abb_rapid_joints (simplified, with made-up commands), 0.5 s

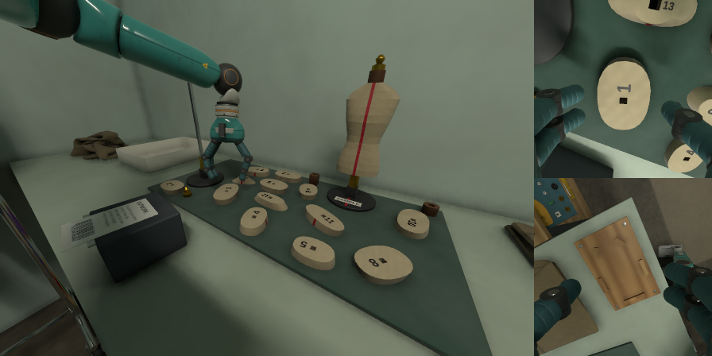R joints 109 105 -82 114 -69 95 38, 363 -399 1091, 0 0 -100, -100 8 0, 72, tips 0 -46 146, 12 44 146, -12 44 146. L joints 41 95 -46 95 -78 78 -37, 362 495 866, -14 -10 -98, 67 -74 -2, 66, tips 0 42 145, 12 -41 147, -12 -41 146. Torso joints 469. Base. Head 52 24. Camera 165 72 1053, 57 72 -40, 78 -62 0
T_ROB_R: MoveAbsJ [109.4,105.2,-82.2,114.4,-68.7,95.3,38.0], v10, fine, tool0;
T_ROB_R: g_MoveTo 72.4;
T_ROB_R: Set_thumb [0.0,-45.8,145.6];
T_ROB_R: Set_index [11.5,43.7,146.5];
T_ROB_R: Set_middle [-11.5,43.7,146.5];
T_ROB_L: MoveAbsJ [41.4,94.7,-46.2,95.0,-77.9,78.1,-36.7], v10, fine, tool0;
T_ROB_L: g_MoveTo 66.4;
T_ROB_L: Set_thumb [0.0,42.4,145.5];
T_ROB_L: Set_index [11.5,-41.0,146.7];
T_ROB_L: Set_middle [-11.5,-41.2,146.5];
Set_torso [468.7];
Set_base [0.0,0.0,0.0];
Set_head [51.6,23.8];

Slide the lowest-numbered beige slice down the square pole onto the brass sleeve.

T_ROB_R: g_MoveTo 72.7;
T_ROB_R: Set_index [11.5,44.1,146.5];
T_ROB_R: Set_middle [-11.5,44.1,146.5];
T_ROB_L: MoveAbsJ [39.3,92.6,-47.4,95.3,-80.0,74.7,-34.9], v80, fine, tool0;
T_ROB_L: g_MoveTo 66.9;
T_ROB_L: Set_thumb [0.0,42.6,145.5];
T_ROB_L: Set_index [11.5,-41.3,146.7];
T_ROB_L: Set_middle [-11.5,-41.6,146.5];
Set_base [0.0,-0.1,0.0];
